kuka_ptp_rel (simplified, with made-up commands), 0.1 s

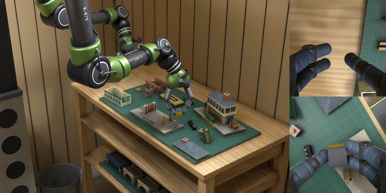R joints -15 0 90 -37 -72 -136, 480 -204 97, -16 -21 -96, -88 48 4, 18, tips 0 -18 145, 12 17 147, -12 17 146. L joints 13 22 61 38 -96 72, 575 269 92, 0 0 -100, -7 -100 0, 18, tips 0 18 145, 12 -17 147, -12 -17 147. Torso joints 845. Base. Camera -471 -1318 862, 53 73 -44, 81 -59 -1

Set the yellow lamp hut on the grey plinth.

R: PTP_REL {A1 -0.50, A2 -1.05, A3 0.31, A4 2.44, A5 3.46, A6 -5.45}
R: GRIP(3.6)
L: PTP_REL {A1 0.00, A2 0.04, A3 -0.08, A4 0.00, A5 0.02, A6 -0.02}
L: GRIP(17.4)
